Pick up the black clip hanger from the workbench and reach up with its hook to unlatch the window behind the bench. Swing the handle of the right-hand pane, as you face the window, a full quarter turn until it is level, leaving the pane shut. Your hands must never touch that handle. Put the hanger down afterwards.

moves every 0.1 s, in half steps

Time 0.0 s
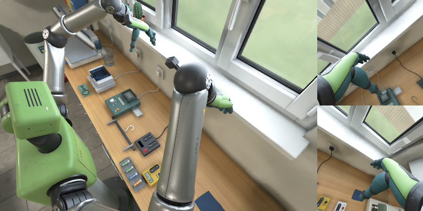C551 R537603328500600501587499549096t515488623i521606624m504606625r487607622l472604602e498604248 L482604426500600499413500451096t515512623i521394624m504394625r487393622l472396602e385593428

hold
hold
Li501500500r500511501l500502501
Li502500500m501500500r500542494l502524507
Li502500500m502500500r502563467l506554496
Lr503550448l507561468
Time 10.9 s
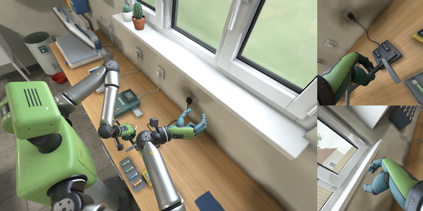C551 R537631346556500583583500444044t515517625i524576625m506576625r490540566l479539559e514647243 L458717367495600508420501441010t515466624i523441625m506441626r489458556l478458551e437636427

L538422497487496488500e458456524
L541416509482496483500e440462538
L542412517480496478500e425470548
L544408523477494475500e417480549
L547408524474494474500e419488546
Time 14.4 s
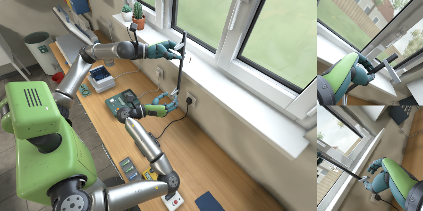C551 R515639379560500580580500440032t515526624i524572625m506572625r490540565l478539559e509681298 L522593394583511445445500417010t515466624i523441625m506441626r490457556l478458551e407626444

R526500532
R525500529499502498500i500501500
R521500526
R519500525
R518500523e499494507
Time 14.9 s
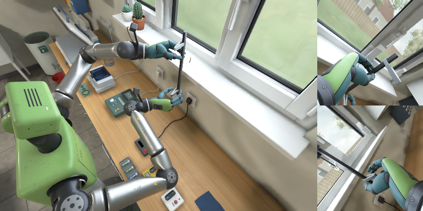C551 R522639387562500579579499438035t515522624i524572625m506572625r490540566l478539559e508680301 L522593394583511445445500417010t515466624i523441625m506441626r490457556l478458551e407626444

R513500516e500494504
R506500510e499496503
hold
hold
Rt500502500i500498500m500498500
Rt500505500i500495500m500495500
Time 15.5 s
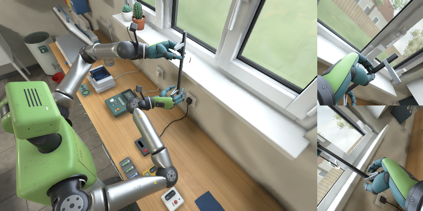C551 R523639389562500579579499438035t515522624i524572625m506572625r490540566l478539559e508679302 L522593394583511445444500417010t515466624i523441625m506441626r490457556l478458551e407626444

hold
Rt500504500i500495500m500495500
Rt500503500i500495500m500495500 Li499510496m499515492
Rt500503500i500495500m500495500
Rt500503500i500495500m500495500
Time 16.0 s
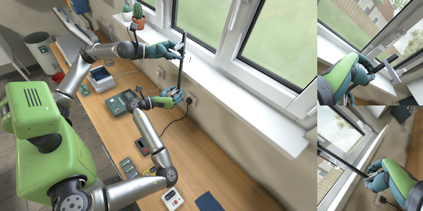C551 R523639389562500579579499438021t515528624i524563625m506564625r490540566l478539559e508679302 L522593394583511445444500417010t515467624i524441625m507441626r490457556l478458551e407626444

Rt500503500i500495500m500495500
Rt500503500i500495500m500495500
Rt500504500i500495500m500495500
Rt500504500i500495500m500495500
Rt500499500i500494500m500495500
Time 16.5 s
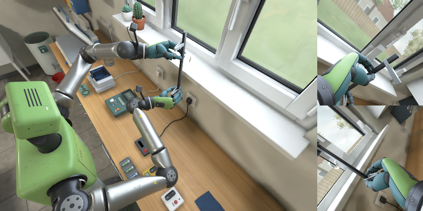C551 R523639389562500579579499438010t515532624i524557626m506557626r490540566l478539559e508679302 L522593394583511445444500417010t515467624i524442625m507441625r490457556l478458551e407626444

Rt501507498i499496498m500497498
Rt502523492i497491496m499492495r500500498l501500498
Rt504536484i496486493m499487492r500500497
Rt505537482i496483492m499484491l501501497
Ri496481491m499483491r500500497
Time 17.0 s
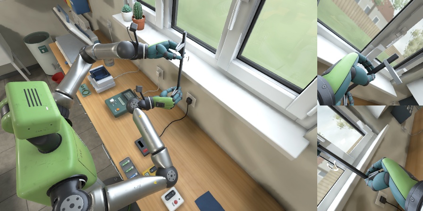C551 R523638389562500579579499438005t515536623i523555625m507555625r490540564l479539558e508679302 L522593394583512445445500417010t515467624i524442625m507442625r490457556l478458551e407626444

Rm499483490r500500497l501500498 Lt503475490i498508497
Rt506533483r500500497l500500498
R500500500t504534483r500500497l500500498
hold
Rr500501497l500501498 Lm499513494
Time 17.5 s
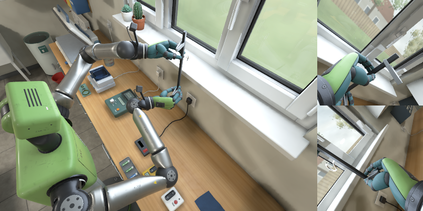C551 R524639389562500578578499438004t517535623i529554625m505554624r490540559l479540554e508679302 L522593394583511445445500417010t515468624i524442624m507442625r490457556l478458551e407626444

hold
Lt501480493i499506498m499510496
Ri490482491r500501499l500501498 Lt500493498i500502499m499503498
Lt500501500i500499500m499500500
Lt500501500i500499500m500499500
Rt503535482i490481490m499484491r499501499 Lt500501500i500498500m500498500
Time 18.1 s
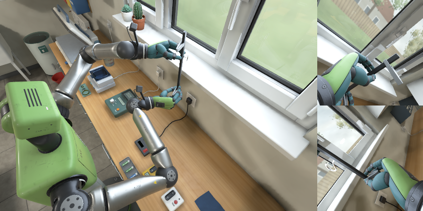C551 R524639389562500579579500438004t517535623i529554625m505554624r490542557l478542551e508679302 L522593394583511445445500417014t515470625i524441625m507441625r490457556l478458551e407626444

Lt500501500i500497500m500497500
Lt500505499i500494500m500493500r500501501l500501501
Rt503533483m496484491r500501500 Lt500509500i500489501m500488501r500500503l500500503
Lr500501504l500501504
Lt500504500l501503504
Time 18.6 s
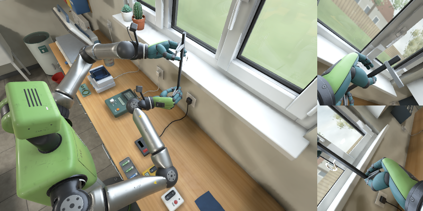C551 R523639389562500579579499438004t515536623i524555625m508555625r490543556l478542551e508679302 L522593394583511445444500417033t515478624i524430625m507429626r490458559l478459554e407626444

Li500498500r500503504l501502504
Li500499500r500502504l501501503
hold
Lr500500502l501500502
L496500502r500500502
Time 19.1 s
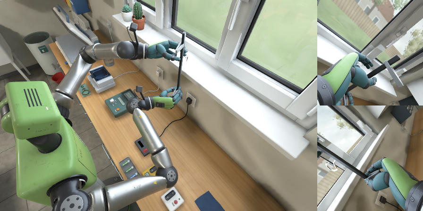C551 R523639389562500579579499438004t515536623i524555625m508555625r490543556l478542551e508679302 L522593394583511445444500417036t515479624i524428625m507428626r490460564l479461558e407626444

L485498511
Rt505533484m497483490 L470494521
L450488536
R500498500501500502500 L438480543
R501492502505498507500m500482489 L434470544e433500517
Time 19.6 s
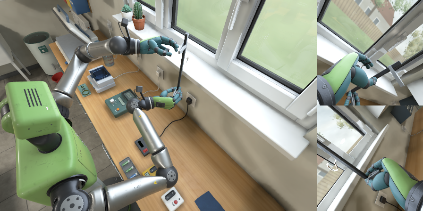C551 R524639389562500579579500438004t514536623i523555625m504555625r490543556l478542551e508679302 L512591401583511445445500417036t515479624i524428625m507428626r490460565l479461559e398628448

R503484503511496511500 L436460544e438496512
R506472504516494517500 L440456542e445496509
R507464506521492524500 L447460539
R508460508523490525500 L458468528
R508462508525490524500 L475480517
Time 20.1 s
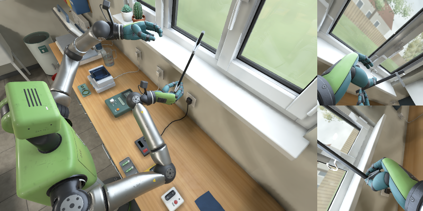C551 R525631391557498582581523445004t515536623i523555625m506555625r490543556l478542551e506679307 L496581411583512445444500417036t515479624i524428625m507428626r490460565l479461559e384628450

R509460507525490524500e491492521 L490490508
R508462508523490525500e493488520
R507460506523490525500e490488523 L500500500
R507460506523490525500e488490524
R508462508523490525500e490488523
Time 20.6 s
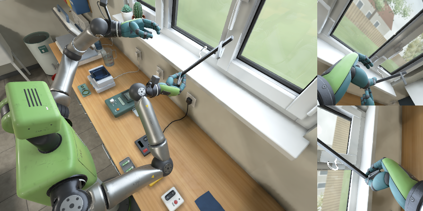C551 R526621393550492586577550460004t515536623i523555625m506555625r490543556l478542551e503677313 L495579412582512445444500417036t515479624i524428625m507428626r490460565l479461559e383628450

R508462508523490525500e497478514
R508462508523490525500e504470505
R507460506523490525500e509466501
R507462506523490525500e507470501
R509460507523490525500e496478512
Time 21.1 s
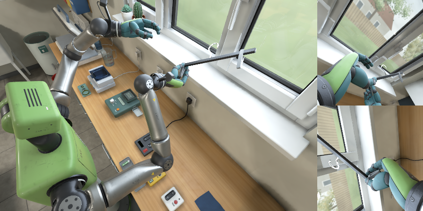C551 R528609395545483588563576483004t516536623i523556625m506554625r490543556l478542551e503669315 L495579412582512445444500417036t515479624i524428625m507428626r490460565l479461559e383628450

R511462511520490522500t503532484e487486525
R514462514516492517500e484484528
R522462517511496511500e491474519
R529466518e499464507
R524474516503500501500e504468500
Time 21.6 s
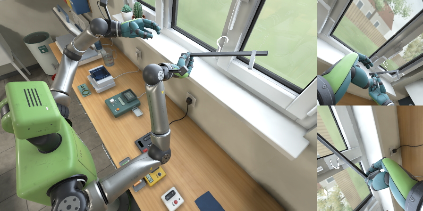C551 R533599399542478588552586497004t516536623i523556625m506554625r490543556l478542551e501663321 L495579412583512445444500417036t515479624i524428625m507428626r490460565l479461559e383627450

R516482513e504476498
R507492506
hold
hold
hold
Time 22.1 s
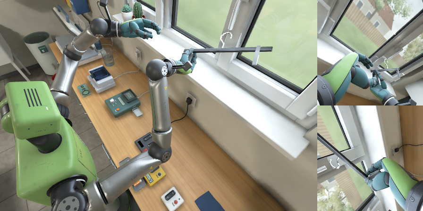C551 R536597401543477588551586497004t516536623i523556625m506554625r490543556l478542551e501659320 L495579412582512445444500417036t515479624i524428625m507428626r490460565l479461559e383628450

R503498503t502531485
R506494504
R506492504
R506492504
R509492505e505486496
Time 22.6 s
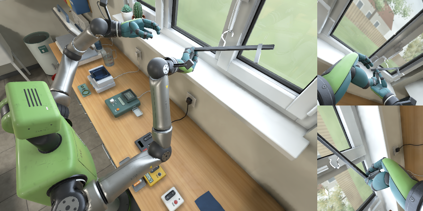C551 R537595402542477588551586498004t516536623i523556625m506554625r490543556l478542551e501658321 L495579412582512445444500417036t515479624i524428625m507428626r490460565l479461559e383628450

R509494505
R508492503
R506492504
R506492504
R506492504e504486494
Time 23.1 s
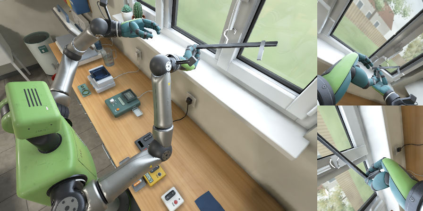C551 R539593403542477588551586497004t516536623i523556625m506554625r490543556l478542551e501655320 L495579412582512445444500417036t515479624i524428625m507428626r490460565l479461559e383628450

R503492501
R499490498t501531485
R495492498
R495492498
R495492498
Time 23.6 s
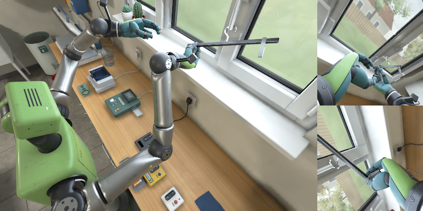C551 R539591403542477588551586498004t515536623i523556625m506554625r490543556l478542551e502652320 L495579412582512445444500417036t515479624i524428625m507428626r490460565l479461559e383628450

R495490498
R495490498
R495492498
R496492500
R497490499
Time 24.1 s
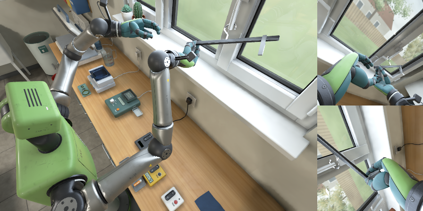C551 R537589402542477588551586497004t515536623i523556625m506554625r490543556l478542551e501651320 L495579412582512445444500417036t515479624i524428625m507428626r490460565l479461559e383628450

R499492498
R500492500
R501492502
R501490502t500531485
R502490499
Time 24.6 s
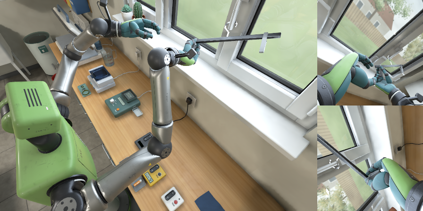C551 R537587402543477588551586497004t515536623i523556625m506554625r490543556l478542551e501649321 L495579412582512445444500417036t515479624i524428625m507428626r490460565l479461559e383628450

R502490499
hold
hold
hold
R503502501496502495500e505492491
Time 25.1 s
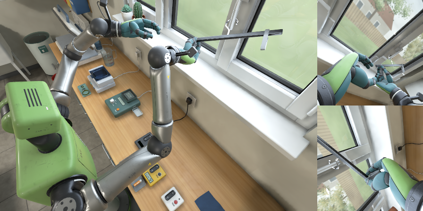C551 R538585402542477588551586498004t515536623i523556625m506555625r490543556l478542551e501647321 L495579412582512445444500417036t515479624i524428625m507428626r490460565l479461559e383628450

R505504502491506489500e509488485
R511506500485512485500e509484485
R513510501482514482500e509482485
R514510503481516480500e508482484
R514512503483516479500e507484486
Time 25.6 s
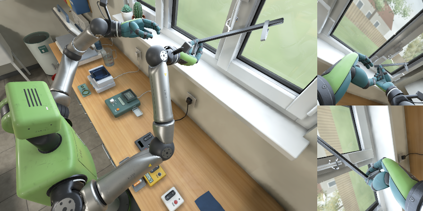C551 R541587403549482585562576481004t515536623i523556625m506555625r490543556l478542551e503643317 L495579412582512445444500417036t515479624i524428625m507428626r490460565l479461559e383628450

R513512501483516479500e504490490
R516512502483514479500
R519514503487512479500t500530486
R520516502493510477500
R520516502494510474500
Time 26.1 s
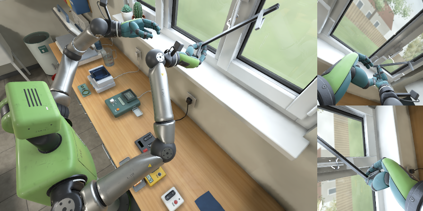C551 R546591403556482581572559464004t515536623i523556625m506554625r490543556l478542551e504644315 L495579412582512445444500417036t515479624i524428625m507428626r490460565l479461559e383628450

R523516499492508475500
R527512487489508479500
R532510472483508481500
R541510457477510481500e523500456
R552508448475512482500e525496451
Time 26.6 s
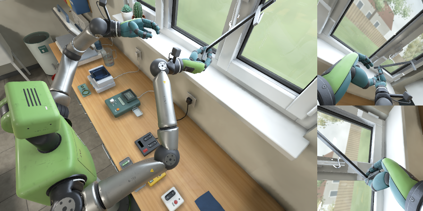C551 R552594399557481580579538452004t515535623i523555625m506553624r490543556l478542551e508647308 L494579412583512445444500417036t515479624i524428625m507428626r490460565l479461559e383628450

R552504448476512484500e521494452
R551500451476512484500
R550494449475512482500t501533484m499485490
R550490449477512481500e513510469
R550486449477512481500e511510469
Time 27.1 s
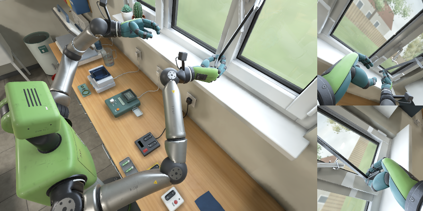C551 R561594388561487578579515440004t514535623i523554625m505553624r490543556l478542551e513647297 L495579412582512445444500417036t515479624i524428625m507428626r490460565l479461559e383628450

R549482452479510481500
R549478452478510479500
R548474454479510481500i497482491
R546470455481508480500
R545468456481508480500e507480458
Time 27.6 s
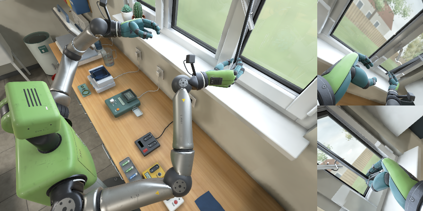C551 R572589375565491575574485434004t512534623i520553624m504553624r490543556l478542551e516646287 L494579412582512445444500417036t515479624i524428625m507428626r490460565l479461559e383628450

R543464456479506481500
R542460459479506481500
R538458461480504482500
R535454460479502485500
R532448461476500484500
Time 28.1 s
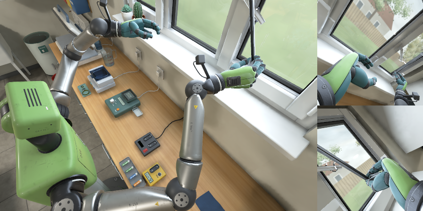C551 R581579365567495574567460437004t511534623i520552624m504553624r490543556l478542551e516641277 L495579412582512445444500417036t515479624i524428625m507428626r490460565l479461559e383628450

R530446464476500484500e496464469
R528444467475502482500e493460473
R525442470475502482500t506534485e491462478
R522444476476500484500e491464484
R519444479478500483500e489464489
